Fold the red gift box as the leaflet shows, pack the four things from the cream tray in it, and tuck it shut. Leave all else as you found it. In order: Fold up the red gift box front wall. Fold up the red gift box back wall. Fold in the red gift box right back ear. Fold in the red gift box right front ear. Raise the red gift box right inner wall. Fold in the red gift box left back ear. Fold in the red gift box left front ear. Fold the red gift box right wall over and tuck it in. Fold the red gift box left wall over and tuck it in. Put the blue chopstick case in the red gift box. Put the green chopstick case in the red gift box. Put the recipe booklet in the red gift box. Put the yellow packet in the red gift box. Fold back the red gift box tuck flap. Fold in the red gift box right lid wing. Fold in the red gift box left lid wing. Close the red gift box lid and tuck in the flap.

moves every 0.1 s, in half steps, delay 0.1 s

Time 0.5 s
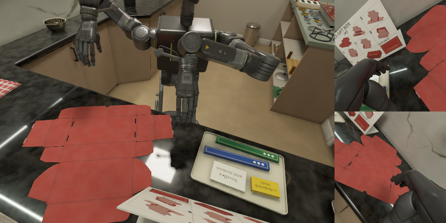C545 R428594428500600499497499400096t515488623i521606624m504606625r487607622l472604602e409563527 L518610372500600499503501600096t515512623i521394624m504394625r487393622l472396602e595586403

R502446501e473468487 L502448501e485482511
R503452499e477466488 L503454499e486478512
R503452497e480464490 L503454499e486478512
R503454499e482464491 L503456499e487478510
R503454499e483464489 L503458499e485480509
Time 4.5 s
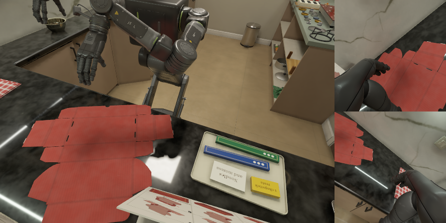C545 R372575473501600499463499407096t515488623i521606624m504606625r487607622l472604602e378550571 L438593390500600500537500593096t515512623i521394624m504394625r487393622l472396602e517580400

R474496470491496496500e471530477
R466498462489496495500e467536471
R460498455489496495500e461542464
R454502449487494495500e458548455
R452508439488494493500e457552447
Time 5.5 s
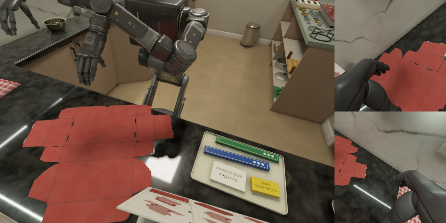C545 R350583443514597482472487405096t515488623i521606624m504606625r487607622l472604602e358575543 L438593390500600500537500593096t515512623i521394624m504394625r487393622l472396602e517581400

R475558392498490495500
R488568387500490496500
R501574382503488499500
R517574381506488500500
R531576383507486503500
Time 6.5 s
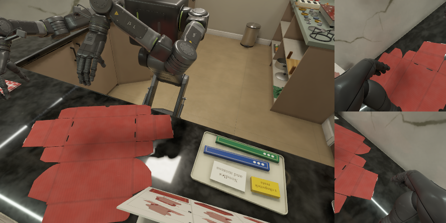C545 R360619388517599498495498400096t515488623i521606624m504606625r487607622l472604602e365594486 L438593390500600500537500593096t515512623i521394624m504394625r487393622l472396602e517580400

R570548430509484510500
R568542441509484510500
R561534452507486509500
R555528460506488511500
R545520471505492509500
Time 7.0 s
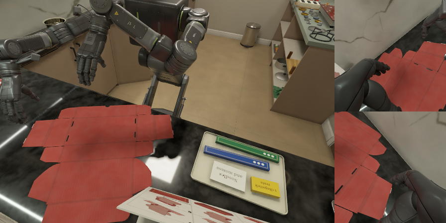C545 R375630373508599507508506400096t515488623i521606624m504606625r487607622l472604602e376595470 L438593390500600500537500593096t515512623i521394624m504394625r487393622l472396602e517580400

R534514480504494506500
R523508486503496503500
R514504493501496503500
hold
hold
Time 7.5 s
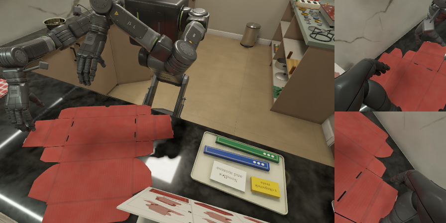C545 R380633370504599510511509401096t515488623i521606624m504606625r487607622l472604602e379595465 L438593390500600500537500593096t515512623i521394624m504394625r487393622l472396602e516580400

R504496502
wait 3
R504496502
R505494504
R505494504
hold
hold
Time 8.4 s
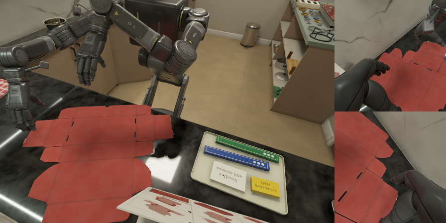C545 R380632370504599509511509401096t515488623i521606624m504606625r487607622l472604602e379595465 L438593390500600500537500593096t515512623i521394624m504394625r487393622l472396602e517580400

R504504495 L541524495502490501500e544498488
R504508491 L579548492504482502500e586494480
R505512487499502502500 L603564486504476502500e612488479
R505510487 L605564487505476504500e613480488
R505512489 L602564490506476502500e606480496
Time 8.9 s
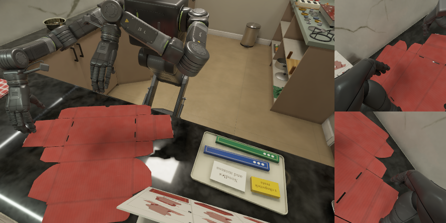C545 R380634368504599509510509401096t515488623i521606624m504606625r487607622l472604602e381595463 L452603388499600502525499597096t515512623i521394624m504394625r487393622l472396602e536578397

R503512488 L599564491506476502500e601500503
R503514488 L600564489506476502500e593522510
R504512486 L600564489506476502500
R505510487 L600564489504476500500
R503512488 L598564489504478500500
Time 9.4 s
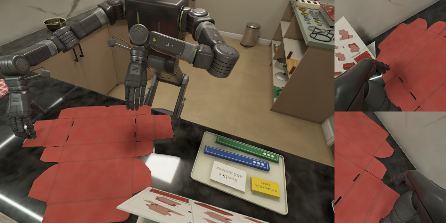C545 R381638364504599509510509401096t515488623i521606624m504606625r487607622l472604602e385595460 L477619385496600506505494600096t515512623i521394624m504394625r487393622l472396602e561583399

R503512488 L592568482504478500500
R503512488 L581572471504480502500
R503512488 L557578452502488501500
R501512487 L533578440500494500500
L514550456500498500500
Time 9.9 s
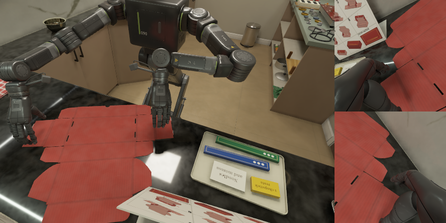C545 R381642361504599509510509401096t515488623i521606624m504606625r487607622l472604602e390594456 L496638377494599508490491599096t515512623i521394624m504394625r487393622l472396602e576591406

R500502500 L505520483
hold
L498496504
hold
hold
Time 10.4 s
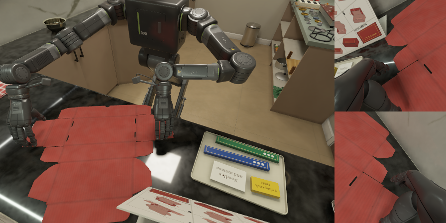C545 R381643360504600509510509401096t515488623i521606624m504606625r487607622l472604602e390594455 L497643373494599508489491599096t515512623i521394624m504394625r487393622l472396602e576592407

hold
R497500501 L498494504
L498494504
R498498504
hold
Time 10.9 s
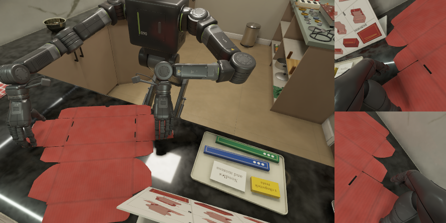C545 R381643360504599509510509401096t515488623i521606624m504606625r487607622l472604602e390594455 L497642373494599508489491599096t515512623i521394624m504394625r487393622l472396602e576592406

L499498502
hold
R501504503 L498504504
R502516505 L500518506
R504528506500498500500 L500528506
R502532505 L500532504
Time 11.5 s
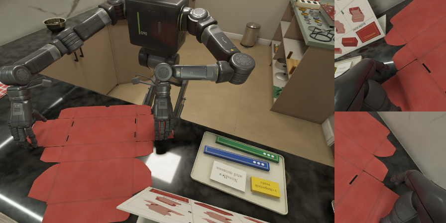C545 R381646360504599509511509401096t515488623i521606624m504606625r487607622l472604602e391596456 L497646373494599508489491599096t515512623i521394624m504394625r487393622l472396602e576593407

R503526503 L498526504
R501518503 L499518502
R501510503 L499510502
hold
hold
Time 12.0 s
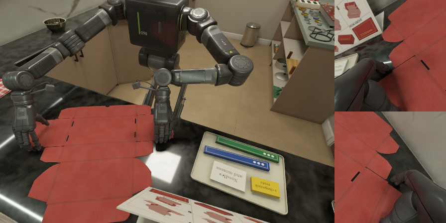C545 R382650360504600509511508401096t515488623i521606624m504606625r487607622l472604602e392597455 L497650373494600507489492599096t515512623i521394624m504393625r487393622l472396602e576595407

hold
R502502527501506498500 L497502501502508501500
R505502552503512499500 L496500500502514501500
R504502573502518501500 L495500496502520501500
R508502581503522499500 L498500488502524501500
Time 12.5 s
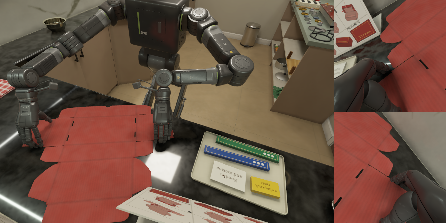C545 R383650368504600508504508400096t515488623i521606624m504609625r487607622l472604602e383604466 L496650373494600508497492600096t515512623i521394624m503394625r487393622l472396602e577595407

R508500586503526499500m500497501 L501500481502526501500m502499501
R510500586503528499500 L501500477502526501500
R510500584503528499500m500496501 L501500477500526500500
R511502583503526499500 L498502478500526500500m501497500
R514502582503526499500m500496501 L496502479502526501500
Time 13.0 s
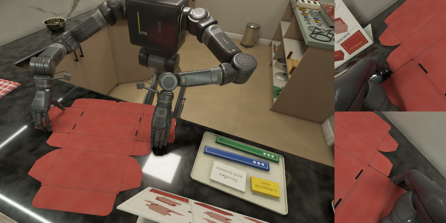C545 R385650388506600506482507402096t515488623i521606624m504608625r487607622l472604602e371610485 L496650367497600508519492598096t515512623i521394624m504395626r487393622l472396602e579594408

R518502583503528499500 L494502478502526501500m501496499
R516502572503524499500m500496501 L492502482502524501500
R513502553503518499500 L495502487502518501500
R507502531503510499500m499496501 L496500494m500497500
Rm499496501
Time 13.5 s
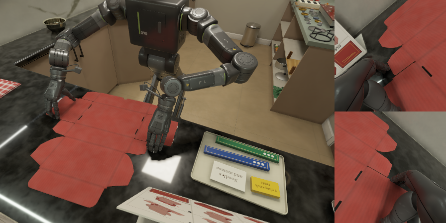C545 R389650402507600505465507406096t515488623i521606624m504607625r487607622l472604602e368612497 L495650363498600509534492594096t515512623i521394624m505393625r487393622l472396602e579593408

R500502506m499495501 L498500499
hold
L499500502501502498500
Lm500499500
hold
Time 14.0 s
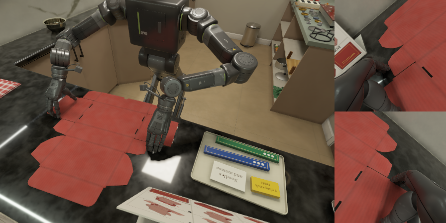C545 R389650403508600505465507407096t515488623i521606624m504607625r487607622l472604602e367612497 L495650363498600509535492593096t515512623i521394624m504393625r487393622l472396602e579593408

Rm499495501 L499500502502500501500 B499500500
B491499500
B476499501
Rm499493501 L502500510m500501500 B461498502
R505500519 Lm500506501 B452497502
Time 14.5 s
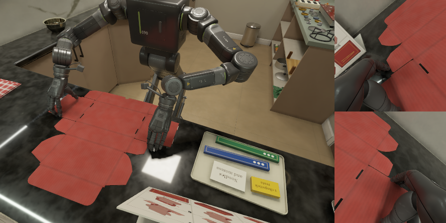C545 R393650413507600505466507406096t515488623i521606624m503607625r487607622l472604602e370611506 L499650374498600509535492593096t515512623i521394624m504389624r487393622l472396602e583593417

Rm500492501 Lm500507501 B450497502
Lm500506501 B455498502
Lm500503501 B467498502
Rm501503500 Lm500500501 B483499501
Rm501503500
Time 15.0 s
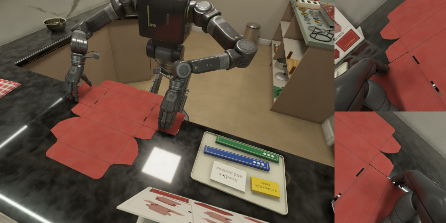C545 R400650432507600505466507406096t515488623i521606624m503603626r487607622l472604602e377612525 L506649393498600509534492594096t515512623i521394624m504393625r487393622l472396602e589593438

Rm501503500
Rm501505500 Lm500498500
hold
Rm500506500 Lm500492499
Rm500506500 Lm500491499
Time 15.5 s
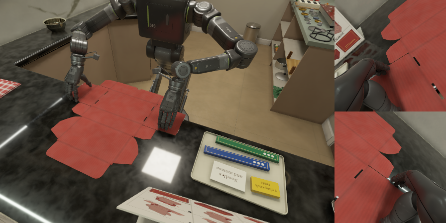C545 R399650430507600505466508406096t515488623i521606624m504604626r487607622l472604602e377612524 L505649391498600509534493594096t515512623i521394624m504398626r487393622l472396602e589593437

Rm500506499
Lm500492499
hold
Lm500493500
R500500500500500500500m500502500 L500500500500500500500
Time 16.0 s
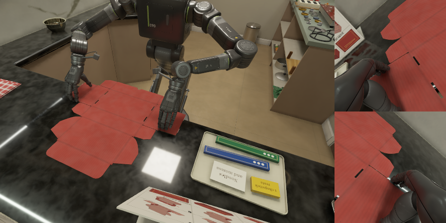C545 R399650430508600505466508406096t515488623i521606624m504608625r487607622l472604602e377612524 L505649391498600509534492594096t515512623i521394624m504393625r487393622l472396602e589593437

Rm500501500 L500492496
L500480489m500498500
L500476478502504501500m500502500
Rm500500501 L501486470503506499500m500505500
L504502469503508499500
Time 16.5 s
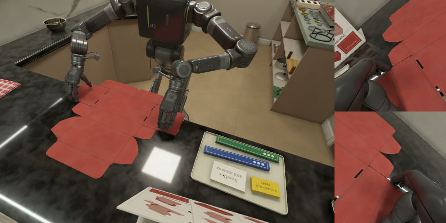C545 R399650430507600505466507406096t515488623i521606624m504608625r487607622l472604602e377612524 L505646387498600510536492593096t515512623i521394624m504391625r487393622l472396602e588592436

Rm500499500 L504516476m500503500
L502522486
L500518496
R501498503 L502510505
R503500503m499499500 L504508517
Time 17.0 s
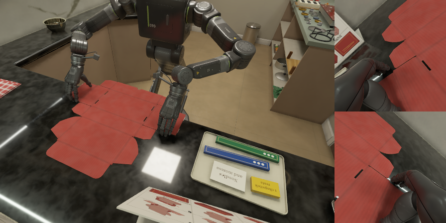C545 R399650430507600505466507406096t515488623i521606624m504608625r487607622l472604602e377612525 L506650384498600509538492592096t515512623i521394624m504393625r487393622l472396602e587593436

R506500502m499498501 L505506524500498500500
R508500501503502499500 L506506526503496499500m501502501
R509500504m500497501 L507504529503496499500m501505502
R507500503m501496501 L507504529
R507502503 L505504524503498499500m500507502
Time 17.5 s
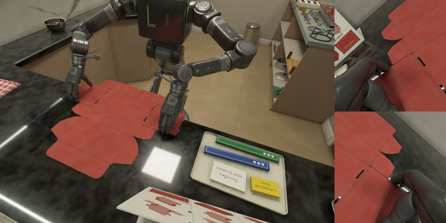C545 R400650430507600506465508407096t515488623i521606624m503609625r487607622l472604602e377612524 L506650389498600508536493593096t515512623i521394624m504389624r487393622l472396602e590593438

Rm502495501 L503504519m500508502
L504504512504498500500m500508502
Lm500509502
Rm502495501
Lm500509502
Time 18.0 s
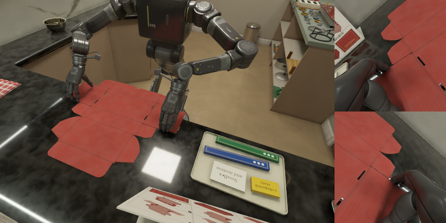C545 R401650430507600506465508407096t515488623i521606624m504607625r487607622l472604602e377612524 L507650390497600509536493593096t515512623i521394624m504391625r487393622l472396602e590593438

Lm500509501
R504494502 L501498507503500499500m500509501
R505466498504502495500 L494466504499500502500
R510440491508504492500 L484436508495502507500e504474495
R531440487514504486500m499501500 L473442534487504516500m500498500
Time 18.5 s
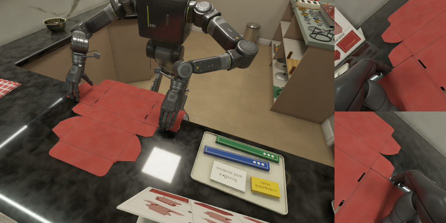C545 R402645429510599508464511408096t515488623i521606624m505603626r487607622l472604602e377610521 L505644391496600507536495593096t515512623i521394624m504400626r487393622l472396602e591591438

R557464487518504482500m499503499 L468474567480504522500m500494499
R572476489520506478500 L464494587476506527500
R576480488523506477500 L461498588475506529500
R574482488523506477500 L461498588475506529500
R574482488523506477500m500501500 L460498587475504529500m500499500
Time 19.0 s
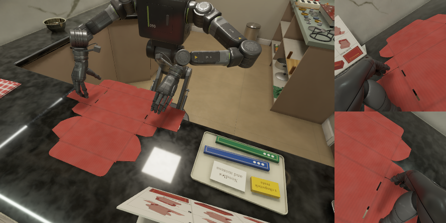C545 R419638427529593524464534413096t515488623i521606624m504606625r487607622l472604602e385609506 L495641409474596488539521590096t515512623i521394624m504394625r487393622l472396602e597597443

R572484489522506479500 L460498587475504529500
R572484489520506478500 L460498587475506529500
R574484489520506478500 L460500587473506528500e487564525
R574482489522506479500 L460500585473506530500e480568527
R574484489523506477500 L461502579471504527500e476574531
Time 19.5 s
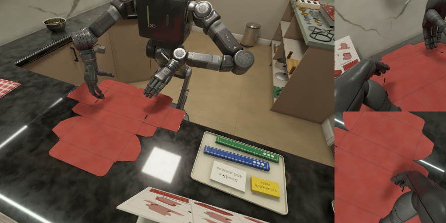C545 R438633424547579538468556424096t515488623i521606624m504606625r487607622l472604602e395609493 L485640430451582470533549580096t515512623i521394624m504394625r487393622l472396602e595612449

R569494490520506478500 L465508570470504525500e474576537
R551522493513504484500 L470516552468502519500e474566537
R532550496508502490500 L473526539465500516500e477558536
R514552504504502495500 L479538519462500514500e480546533
R501532509 L485544505464502513500
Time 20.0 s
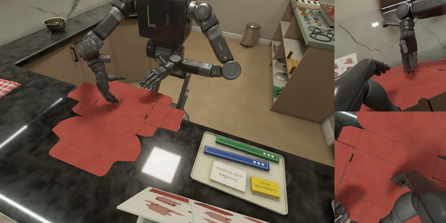C545 R450640422558568545474568432096t515488623i521606624m504606625r488607622l472604602e403612489 L477645441438561451524574563096t515512623i521394624m504394625r487393622l472396602e589628458

R496514509500500500500 L493530501477502508500
L497510501
Rr497503500
Rr497504500
Rr496505499
hold
Rr495506499 L497500497
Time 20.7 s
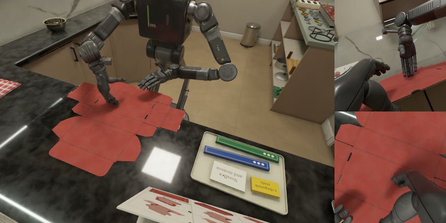C545 R449640422557569544473567431096t515488623i521606624m504606625r490604622l472604602e403613490 L476649441435554446521581555096t515512623i521394624m504394625r487393622l472396602e588630460

Rr494506499 L489506480500498500500
Rr494506499 L483504469
Rr494507498 L484478476503498499500
Rr494507498 L490450487508500497500
Rr493508498 L494434484513500495500e497474471
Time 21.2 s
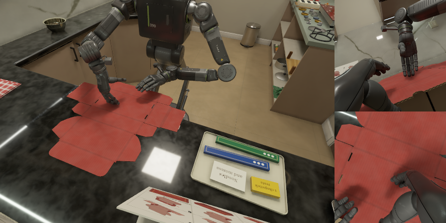C545 R450640422557569544473566430096t515488623i521606624m504606625r489605622l472604602e403613490 L473647436436555446521580556096t515514622i521394624m504394625r487393622l472396602e586630458

L491434475518500492500e493466460
Rr493508498 L487444464525498491500t500495502e486464455
L483456458531500489500t500493503
Rr493509497 L480464455536500487500t500491503
L481472451536500487500t500491503
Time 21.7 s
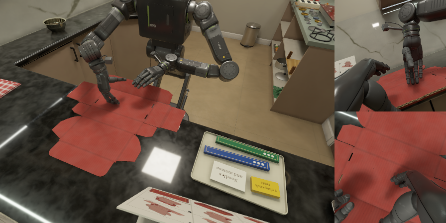C545 R450640422557570544473566430096t515488623i521606624m504606625r488605622l472604602e403613490 L471636429441569459527565571096t515516622i521394624m504394625r487393622l472396602e583621448

L480478449536500487500t500492503
Rr493510497 L479486446534500486500t500492503
L479496446536500487500e473452461
Rr493508498 L479506446536500487500e473454465
L479512446536500487500t501494502e472460469
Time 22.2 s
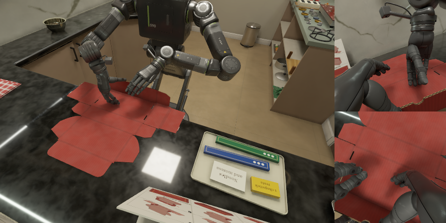C545 R450640422557570544473566430096t515488623i521606624m504606625r488607621l472604602e403613490 L467634418450585483533537587096t515512623i521394624m504394625r487393622l472396602e577610438

L480520449534500486500e469470474
L481528451533498488500t500492502e468476478
L482532454531498489500
L485528463523500492500t500491503
L491520475513500495500
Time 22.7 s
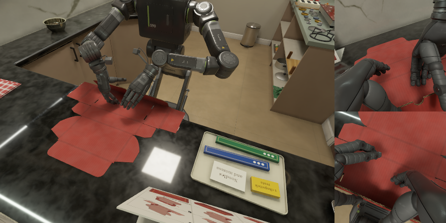C545 R450640422557570544473566430096t515488623i521606624m504606625r488607622l472604602e403613490 L463640408459591508535507593096t515514622i521394624m504394625r487393622l472396602e569605433

L495510485t500490503
L499504493t500489503
hold
hold
L508490518503500497500t499490503
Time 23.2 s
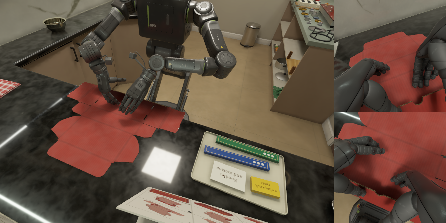C545 R450640422557570544473566430096t515488623i521606624m504606625r488607622l472604602e403613490 L462642406460591512536503593096t516513623i521394624m504394625r487393622l472396602e568605433

L514480540509502495500t499490503
L520480556511502494500
R495510507r493509497 L522490561510502496500t499495501
R489494506504504495500 L524504562510500496500t499498500
R482476506503508493500 L523512559509500495500t499501500e521502507
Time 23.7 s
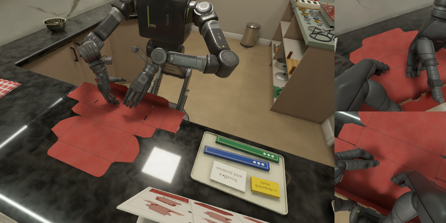C545 R450640422557569544474567430096t515488623i521606624m504606625r487607622l472604602e402613490 L466639417463591519537495593096t515504625i521394624m504394625r487393622l472396602e572604433

R476460505501510492500 L514510538t499503499
R477452503499508491500r499499501 L506504518503500499500t500504499
R488466504r505493502 Lt500504499
R496484500r506493502 Lt501504499
Rr503494501 Lt501503499
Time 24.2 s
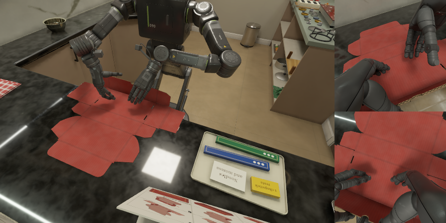C545 R446632423563566541473568432096t515488623i521606624m504606625r484610621l472604602e400611491 L469640423465591523536491593096t514510624i521394624m504394625r487393622l472396602e574604434

Rr502498501
hold
hold
hold
L500498504
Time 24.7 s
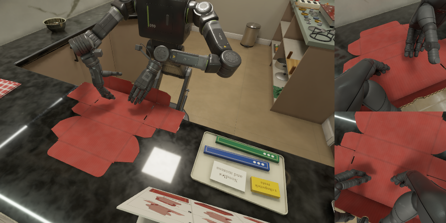C545 R446632422563566541473568432096t515488623i521606624m504606625r487607622l472604602e400611490 L469640423465591523537491593096t515512623i521394624m504394625r487393622l472396602e574604434

R501498503
hold
hold
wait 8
R458480502499510493500t500503501i500496501m500496500r500496500l500497502e474490515 L490500524494502489500
R417464502498520484500t500509501i500491501m500490500r500490500l500493504 L479502545487502479500
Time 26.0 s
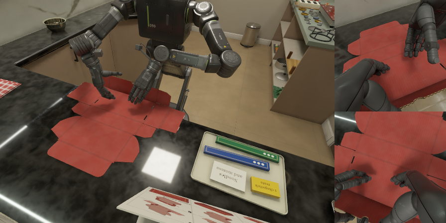C545 R446632422564565541474568432096t515488623i521606624m504606625r488607622l472604602e398610491 L469641424466591522536491593096t515512623i521394624m504394625r487393622l472396602e572604434

R387466496498528478500t500511501i500488501m500487500r500489500l500491504 L471502559485502474500
R386484487497530477500t500512500i500488500m500488500r500489500l501491504 L471502559485502472500
R387494479497532477500t500505501i500498500m500499500l501495502 L480508554488502476500
R393498477497534477500t500520500i500490500m500495500r500495500l500497501 L490516550493502480500
R395500476498534478500t500504500i500499500m500499500 L504530543501502487500
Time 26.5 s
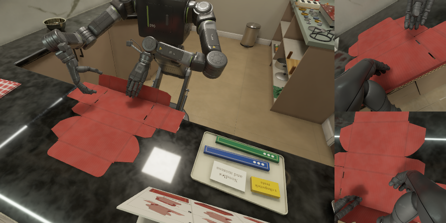C545 R419626419583552521470572437076t515502625i521592626m504593625r488592622l473593608e389609499 L464643437486598512537494593096t515512623i521394624m504394625r487393622l472396602e554604431

R397500477498534478500t501517499i500491500m500494500 L510536534508502492500
R394498478498534480500t500493499i500502500m500499500 L509526521
R399498478496534479500 L505510509
R411502479498534480500
R431510478498534480500
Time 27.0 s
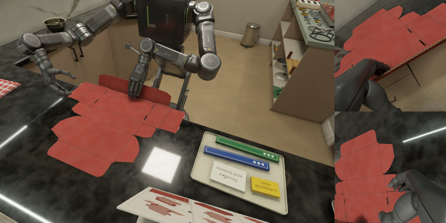C545 R392626412594534494468577445067t515507624i521588626m504589625r488590622l472592608e387604500 L465648443491598515537490592096t515512623i521394624m504393625r487393622l472396602e553607432

R462518476499534480500i500501500
R489524474501536481500
R506528474501536481500
R514530476499536480500
R517532475499534480500
